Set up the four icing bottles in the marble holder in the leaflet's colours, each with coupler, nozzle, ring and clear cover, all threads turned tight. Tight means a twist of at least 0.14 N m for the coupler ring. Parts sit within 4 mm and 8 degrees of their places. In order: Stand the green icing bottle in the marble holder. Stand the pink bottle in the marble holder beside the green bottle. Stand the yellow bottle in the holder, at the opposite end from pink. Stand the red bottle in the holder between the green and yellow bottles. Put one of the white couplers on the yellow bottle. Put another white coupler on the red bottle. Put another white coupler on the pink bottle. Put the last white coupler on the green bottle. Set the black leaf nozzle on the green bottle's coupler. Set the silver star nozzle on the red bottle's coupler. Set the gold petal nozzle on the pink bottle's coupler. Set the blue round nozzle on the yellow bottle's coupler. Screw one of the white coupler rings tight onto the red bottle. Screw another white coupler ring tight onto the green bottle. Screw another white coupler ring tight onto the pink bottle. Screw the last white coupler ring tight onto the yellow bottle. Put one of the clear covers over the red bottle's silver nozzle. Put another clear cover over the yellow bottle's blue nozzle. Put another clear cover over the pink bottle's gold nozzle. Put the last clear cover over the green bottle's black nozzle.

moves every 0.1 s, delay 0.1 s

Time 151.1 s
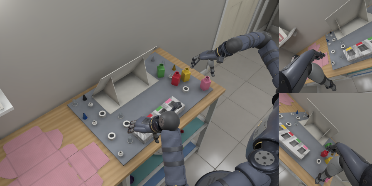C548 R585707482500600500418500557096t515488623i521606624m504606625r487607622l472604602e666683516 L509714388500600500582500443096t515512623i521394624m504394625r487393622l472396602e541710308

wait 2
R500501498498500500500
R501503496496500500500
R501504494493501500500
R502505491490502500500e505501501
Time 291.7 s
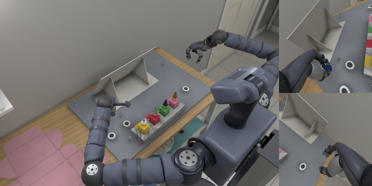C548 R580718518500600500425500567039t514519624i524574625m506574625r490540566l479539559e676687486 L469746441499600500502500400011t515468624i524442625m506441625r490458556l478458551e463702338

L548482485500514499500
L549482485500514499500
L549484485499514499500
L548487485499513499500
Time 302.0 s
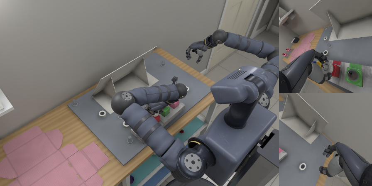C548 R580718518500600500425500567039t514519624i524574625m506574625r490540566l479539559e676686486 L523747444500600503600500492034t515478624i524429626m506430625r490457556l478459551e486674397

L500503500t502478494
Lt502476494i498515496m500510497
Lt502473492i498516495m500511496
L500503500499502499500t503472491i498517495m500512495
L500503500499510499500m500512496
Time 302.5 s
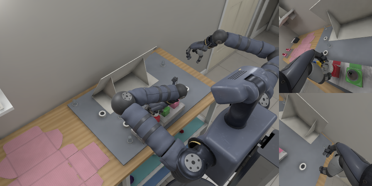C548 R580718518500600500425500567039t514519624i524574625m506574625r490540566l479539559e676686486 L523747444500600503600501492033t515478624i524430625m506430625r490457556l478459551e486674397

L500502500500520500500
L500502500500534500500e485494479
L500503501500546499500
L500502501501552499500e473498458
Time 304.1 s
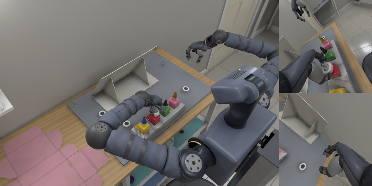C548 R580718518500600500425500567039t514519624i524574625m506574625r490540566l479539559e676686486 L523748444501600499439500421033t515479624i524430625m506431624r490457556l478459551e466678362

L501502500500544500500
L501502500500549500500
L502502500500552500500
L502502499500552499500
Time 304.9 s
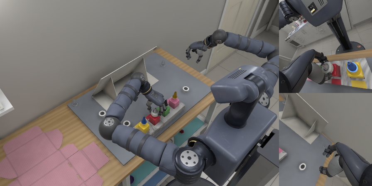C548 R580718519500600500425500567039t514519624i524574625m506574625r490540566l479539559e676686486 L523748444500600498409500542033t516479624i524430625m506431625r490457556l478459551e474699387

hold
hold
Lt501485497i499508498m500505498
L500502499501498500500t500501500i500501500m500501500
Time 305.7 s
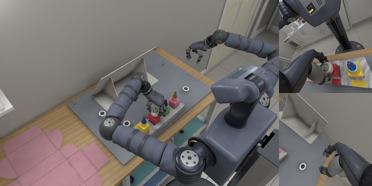C548 R580718519500600500425500567039t514519624i524574625m506574625r490540566l479539559e676686486 L523748444499600500403499524039t515482624i524428625m506428625r490457556l478459551e470699379

L499498499500447499500t500502500r500502506l500501504e481490456
L500498499500447499500r500501504l500501503
L500498500501453499500r500503504l501501505e492475469
L501498500501461499500r500502504
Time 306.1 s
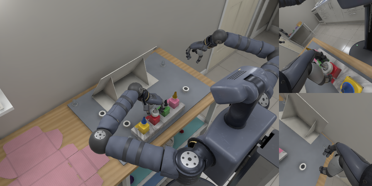C548 R580718518500600500425500567039t514519624i524574625m506574625r490540566l479539559e676686486 L523749444500600499414499449046t516484624i524423625m506423625r490459560l478460555e465692363

L501499500500465500500t499499500l501501504
L501500500500466500500l500500502e502473494
L500499499500466500500r500499502l500500501
L501499499500467499500
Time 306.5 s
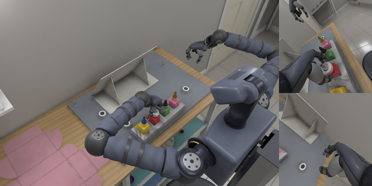C548 R580718519500600500425500567039t514519624i524574625m506574625r490540566l479539559e676686486 L523748444499600500446499416046t515484624i524423625m506423625r490461564l479461559e465684360

L501500499499465499500
L500500500499461500500
L500500501500457500500e508498527
L500500501500452500500
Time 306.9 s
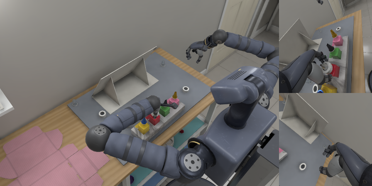C548 R580718518500600500425500567039t514519624i524574625m506574625r490540566l479539559e676686486 L523748443500600499498499400046t515484624i524423625m506423625r490460566l479461559e466681363

L500499501499448501500
L501500501499445501500e526497554
L501500501499445500500
L500500500499445500500e532492545
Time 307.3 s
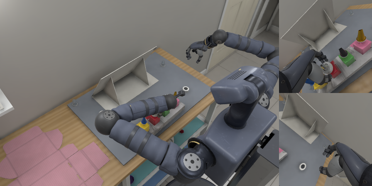C548 R580718518500600500425500567039t514519624i524574625m506574625r490540566l479539559e676686486 L523748444501600500568500426046t515484624i524423625m506423625r490460566l479461559e473680382

L500500499498448501500e531490538
L500499499498458501500e527488527
L501500499498471500500e518490516
L500500499499485500500
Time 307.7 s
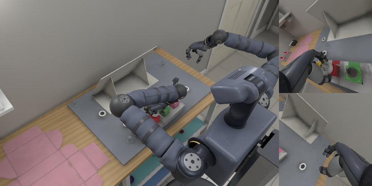C548 R580718519500600500425500567039t514519624i524574625m506574625r490540566l479539559e676686486 L523748444500600501600500491046t515484624i524423625m506423625r490460566l479461559e485677398

hold
hold
hold
Lt500496500i499504500m501503500
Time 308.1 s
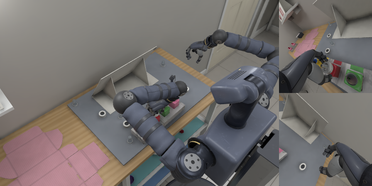C548 R580718518500600500425500567039t514519624i524574625m506574625r490540566l479539559e676686486 L523748444500600500600500505046t515484624i524423625m506423625r490460566l479461559e488676400

Lt500495500i499505500m501504500
L500500500500501500500i500505500m500504500
L500500500500503500500t500496500i501500500m500504500
L500500500500510500500t500500501i500499500m500504500
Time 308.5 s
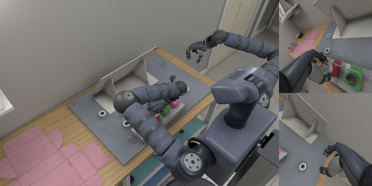C548 R580718519500600500425500567039t514519624i524574625m506574625r490540566l479539559e676686486 L523748444500600500600500503038t515480624i524427625m506427625r490460566l479461559e487676400

L500500500500521500500i500501500m500499500
L500500500500537500500t501490498i499507499m500504499r500500499l500500499
L500500500501550500500t502480495i499511498m500508498r500500497l500500497e477490468
L500500499501555500500t501483496i499509498l501500497
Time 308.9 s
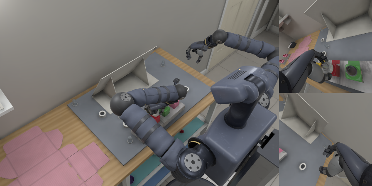C548 R580718519500600500425500567039t514519624i524574625m506574625r490540566l479539559e676686486 L523748444500600499596500471036t515479625i524427625m506428625r490460565l479461559e484675395

L500499499501557500500t501482495i499511497m500508497r500500497e470498451
L500499499501556499500t501480494i498512497m500510497r500500497l501499498
L500499499501554499500t502475493i498514497m500511496l500500498e478502450
L500499500501547500500t502474492i498514497m499512496r500500497l500500498
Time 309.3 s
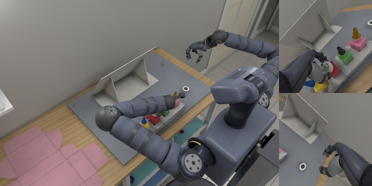C548 R580718519500600500425500567039t514519624i524574625m506574625r490540566l479539559e676686486 L523748444500600499533499405034t515477624i524428625m506429625r490460561l479460555e470673370

L500499500501540500500l500500498e494492474
L500499500500536499500r500499497l500499498
L499499501500532499500
L499499502501529499500
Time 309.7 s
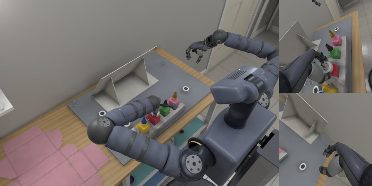C548 R580718519500600500425500567039t514519624i524574625m506574625r490540566l479539559e676686486 L523748443499600499479499402033t515477624i523428625m505429625r491460558l479460553e469670363

L499498501501528500500t501479494i499513497m501509497r499499499l500499498e494516496
L499499501501528500500t500482495i499512497m501508497e489535496
L500500501501531500500t501480495m500509497r499499499e488551499
L500500500501537500500t501477494i499513497m500510497r500498499e493560508
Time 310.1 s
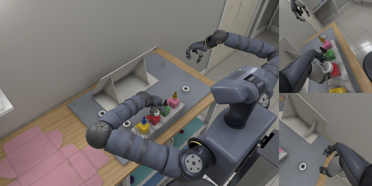C548 R580718518500600500425500567039t514519624i524574625m506574625r490540566l479539559e676686486 L523748444500600500440499420034t515477624i524428625m506429625r490459557l478459551e467677361

L500500500500542500500t502474492i498514497m500511496e500548517
L500501500500548500500
L501501500500553500500
L502500500500546500500
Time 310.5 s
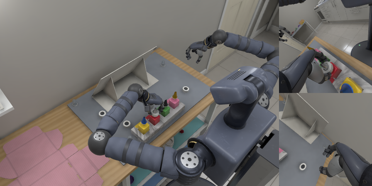C548 R580718518500600500425500567039t514519624i524574625m506574625r490540566l479539559e676686486 L523748444500600500402500480033t515477624i524428625m506429625r490457556l478459551e468699373

L501499500500533500500e512501527
L501499499500519501500
hold
hold
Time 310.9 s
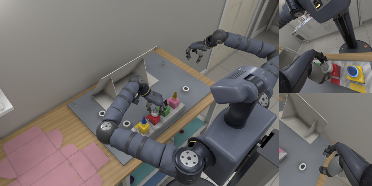C548 R580718519500600500425500567039t514519624i524574625m506574625r490540566l479539559e676686486 L523748444501600500402501521033t515477624i523428625m506429625r490457556l478459551e471699380

hold
Lt501478494i499513497m500510497
L500499500500498500500t500491498i500505499m500504499
L500499500500489500500t500501500i500499500m500499500
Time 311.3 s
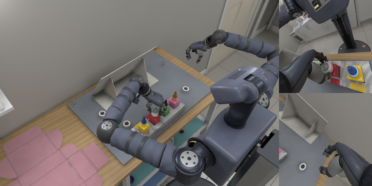C548 R580718519500600500425500567039t514519624i524574625m506574625r490540566l479539559e676686486 L523748444500600500402500522034t515477624i524428625m506429625r490457556l478459551e471699381

L500499500500478500500t500502500i499498500m500498500
L500500499500463500500t501502500i499497500m500497500e487494470
L499500499500452500500t501503500i500496500m500496500
L499499499500452499500t501505500r500502504l500500502e488481463
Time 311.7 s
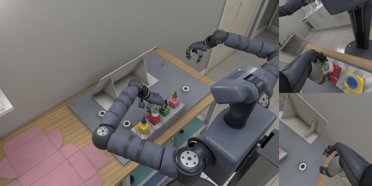C548 R580718519500600500425500567039t514519624i524574625m506574625r490540566l479539559e676686486 L523748444499600499402499479040t515480624i523425625m506426625r490457556l478459551e468698373

L500499499501456499500m500498500l500501503
L501500499500459499500t500502500r500502507l501502506
L501500500500463499500m500499500l500501503
L501499500500466500500r500500504e502475496
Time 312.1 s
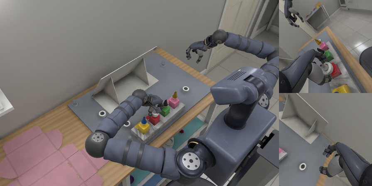C548 R580718518500600500425500567039t514519624i524574625m506574625r490540566l479539559e676687486 L523748444500600500435500424046t515484624i524422625m506424625r490459562l479460555e464689361

L501500499500468500500r500500502l500500502
L501500499499466500500r500500502e503488506
L500501499499463500500
L500500501500461500500l500500502
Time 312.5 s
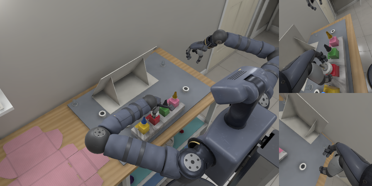C548 R580718518500600500425500567039t514519624i524574625m506574625r490540566l479539559e676686486 L523748443500600499481499402047t515484624i524422625m506423625r490460565l478460558e465682361

L500500501500456500500
L500500501499450500500l501500501e515498543
L501500501499446500500
L501500501499443501500e528500555
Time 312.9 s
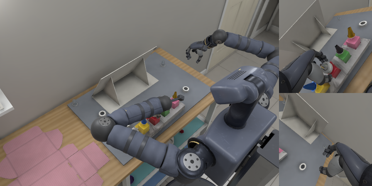C548 R580718518500600500425500567039t514519624i524574625m506574625r490540566l479539559e676686486 L523748444501600500548499413047t515484624i524422625m506423625r490460566l479460559e469682373

L501501500499442501500e531496551
L500501499499443501500e535489545
L500500499498451501500e531483533
L500499499498464500500e523486521
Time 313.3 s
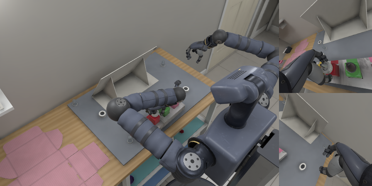C548 R580718519500600500425500567039t514519624i524574625m506574625r490540566l479539559e676686486 L523748444500600501599500486047t515484624i524422625m506423625r490460566l479460559e484678397

L501499499499479500500e513492511
L500500499
L500501500500498500500
hold
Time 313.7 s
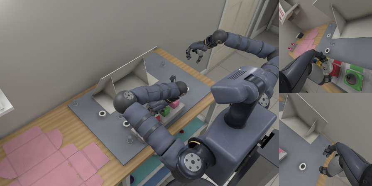C548 R580718518500600500425500567039t514519624i524574625m506574625r490540566l479539559e676686486 L523748444500600501600500505047t515484624i524422625m506423625r490460566l479460559e488676400

L500500500t500499500i500501500
Lt500495500i500505500m500505500
L500500499499501500500
Lt500496500i500505500m500505500
L500500500500501500500t500496500i500506500m500505500
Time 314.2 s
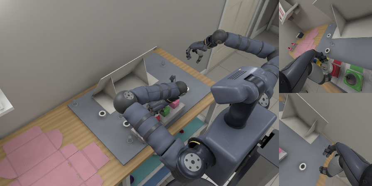C548 R580718519500600500425500567039t514519624i524574625m506574625r490540566l479539559e676686486 L523748444500600500600500504039t515481624i524426626m506426625r490460566l479460559e488676400

L500500500500507500500t500501500i500501500m500501500
L500500500500516499500t500490498i499505498m500504498r500500499l500500499
L500500500500530499500t501478495i499510498m500509497r500500497l500500497e488491484
L500500500501546500500t502472492i499514497m500512496
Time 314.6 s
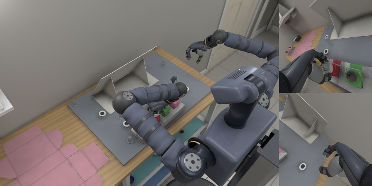C548 R580718519500600500425500567039t514519624i524574625m506574625r490540566l479539559e676686486 L523748444500600499600500492036t515480624i524428625m506429625r490460565l479460559e486676398

L500500499501554500500r500500497l501500498e473493462
L500499499501556500500t502473492i498516496m499513496r500500497l501499498e471495454
L500499499501557500500l500499498
L500499499501556499500r500500497l500500498e475503448
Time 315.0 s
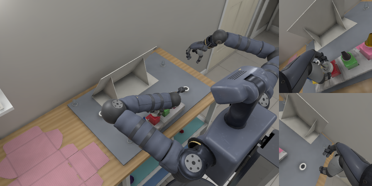C548 R580718518500600500425500567039t514519624i524574625m506574625r490540566l479539559e676686486 L523748444500600499567499426033t515477624i524429625m506430625r490460562l479460556e476672383

L500499500501550499500l500500498
L500499500501542499500r500499497l500499498e491496470
L500500500501537499500e498487480
L500499501501534499500
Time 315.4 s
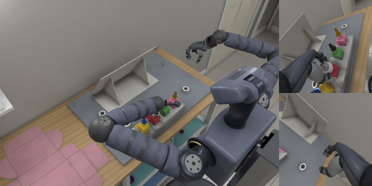C548 R580718518500600500425500567039t514519624i524574625m506574625r490540566l479539559e676686486 L523749443500600499491499400033t515477624i524429625m505430625r490459558l479459552e469670364

L499499501501530500500r499499499l500499499
L499499502501528500500e496509497
L499499502501527500500e491526497
L500499501501528500500r500499499l500500499e488542498
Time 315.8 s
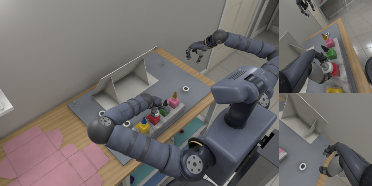C548 R580718518500600500425500567039t514519624i524574625m506574625r490540566l479539559e676686486 L523749444500600499452499412033t515478624i524429625m505430625r490458557l478458552e469670362

L500500500501534500500e489555502
L500500500500540500500e495561512
L500500500500544500500
L500501500500550499500
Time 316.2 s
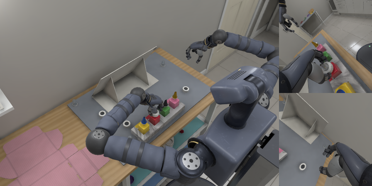C548 R580718518500600500425500567039t514519624i524574625m506574625r490540566l479539559e676686486 L523748444499600500416499446033t515477624i524429625m505430625r490457556l478458551e465691364

L502500500500551499500
L502500500500540500500
L501499499500526500500
L501499498500513500500
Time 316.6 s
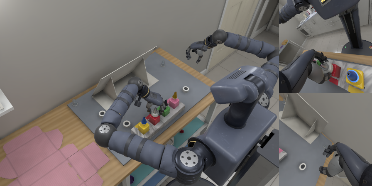C548 R580718519500600500425500567039t514519624i524574625m506574625r490540566l479539559e676686486 L523749444501600500401501516033t515477624i524429625m505430625r490457556l478458551e470700379

hold
hold
hold
Lt501483496i499509498m500507498
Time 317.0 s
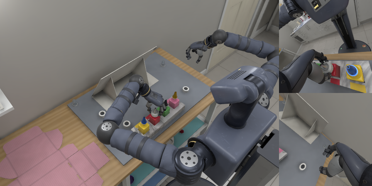C548 R580718519500600500425500567039t514519624i524574625m506574625r490540566l479539559e676686486 L523749444500600500403500523033t515477624i524429625m505430625r490457556l478458551e471700380

L500500500500498500500t500497500i500502500m500501500
L500500500500489500500t500501500i500499500m500499500e496497492
L500499499499478500500t500502500i500498500m500498500
L500499499500463500500t501503500i500496500m500497500
L499500499500451500500t501504500i500495500m500495500r500501501l500501501e485489462
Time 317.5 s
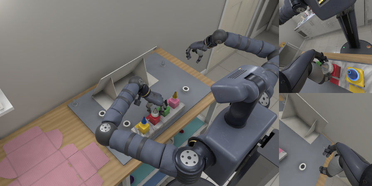C548 R580718519500600500425500567039t514519624i524574625m506574625r490540566l479539559e676685486 L523749444500600499400500498038t514481624i524427626m505428625r490457556l478458551e468699373

L499499499500451499500t501504500r500503503l501503503e489479466
L500498499500456499500t500502500m501497500r500502506l501503504
L501499500500460500500l501501505e497476482
L501500500500463500500t500499500r500500503l500500503
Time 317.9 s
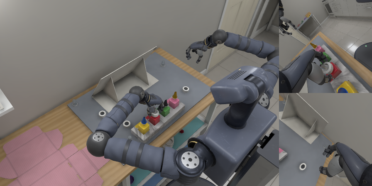C548 R580718518500600500425500567039t514519624i524574625m506574625r490540566l479539559e676686486 L523749444500600499420499440046t515484624i524423626m506424626r490460559l478461554e465692363

L501500499500465500500r500500502l501501503
L500500499500466500500r500500502l500500502e499499497
L500500500500465500500r500500502
L500500500500462500500r500500502l500500502
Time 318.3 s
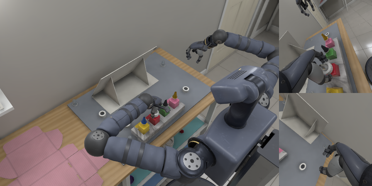C548 R580718518500600500425500567039t514519624i524574625m506574625r490540566l479539559e676686486 L523749443500600499469499405046t515484624i524423626m506423626r490460564l479461558e464687360

L501500500500460500500r500500502
L501500501499454500500
L500500501499448500500e517498546
L500501501499445501500
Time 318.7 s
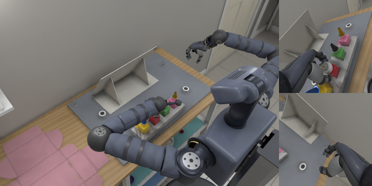C548 R580718518500600500425500567039t514519624i524574625m506574625r490540566l479539559e676686486 L523749444501600499524499403046t515484624i524423626m506423626r490460566l478461560e466688368

L500500501499443501500e528501555
L501500500498442501500e535484553
L501500499498444501500e539466545
L500499499499454501500e533469531
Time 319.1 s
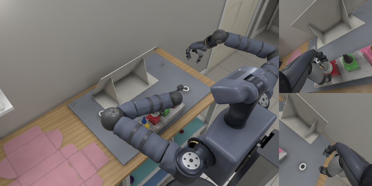C548 R580718519500600500425500567039t514519624i524574625m506574625r490540566l479539559e676686486 L523749444501600500589499454046t515484624i524423626m506423626r490460566l478461560e478685390

L500499499499466501500e523481519
L499500499498481500500
hold
L500500500500499500500
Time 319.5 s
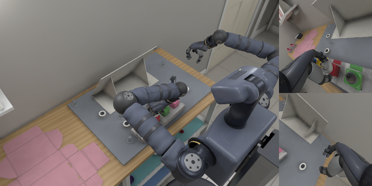C548 R581718519500600500425500567039t514519624i524574625m506574625r490540566l479539559e676686486 L523748444500600500600500504046t515484624i524423626m506423626r490460566l478461560e487677400

hold
hold
Lt500497500i500503500m500503500
L499500500500501500500t500495500i500506500m500505500
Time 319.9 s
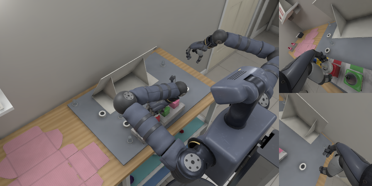C548 R580718518500600500425500567039t514519624i524574625m506574625r490540566l479539559e676686486 L523748444500600500600500505046t515484624i524423626m506423626r490460566l478461560e488677400

Lt500495500i500506500m500505500
L500500499500503500500t500496500i500506500m500506500
L501500499500511500500t499500500i499502500m500501500e498494496
L500500500500521500500t500489498i499506498m500505498r500500499l500499499
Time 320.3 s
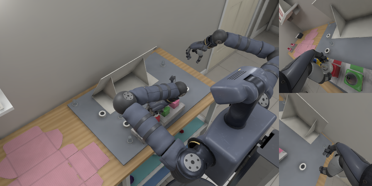C548 R580718519500600500425500567039t514519624i524574625m506574625r490540566l479539559e676686486 L523749444500600500600500500037t515480625i524428626m506428626r490460566l478461560e487676399

L500500500500536500500t502478494i499511497m499509496r500500497l501500497
L500500500500549499500t503471491i499515496m499513495l501499497e476493468
L500500499501556499500r500500497e472493458
L500499499501557500500i498515496m500514495r500500497l501500497
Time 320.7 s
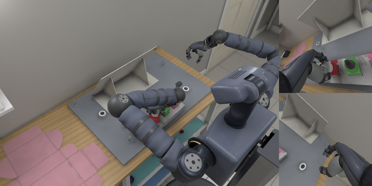C548 R580718519500600500425500567039t514519624i524574625m506574625r490540566l479539559e676686486 L523749444500600499583499444033t516477624i524429625m506429625r490460563l479461557e478672386

L500499499501556500500t502473492l500500498e472502449
L500499499501554499500r500500497l500500498
L500499500501548499500r500499497l500500498e485500460
L500499500501540499500e495490474
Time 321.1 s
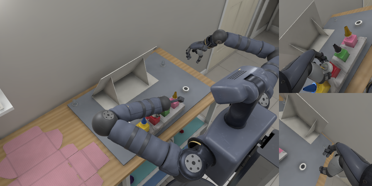C548 R580718518500600500425500567039t514519624i524574625m506574625r490540566l479539559e676686486 L523749444500600499523499403033t516477624i524429625m506429625r490460560l479460554e470673371

L500499500501535499500r500499498l500499498
L500499501501532499500
L499499501501529500500
L499498502501527500500t501472491m500513496r500499499l500499499e495513497
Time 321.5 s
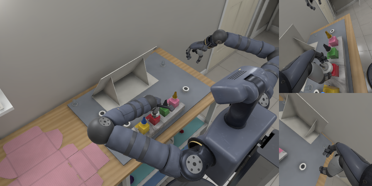C548 R580718519500600500425500567039t514519624i524574625m506574625r490540566l479539559e676686486 L523749443500600499468499405033t516477624i524429625m506429625r490459557l478460552e469669363

L500499502501527500500e489534497
L500500501501531499500e487551498
L500500500501537499500m500514495r499499499e491558504
L500500500500541500500e499551516
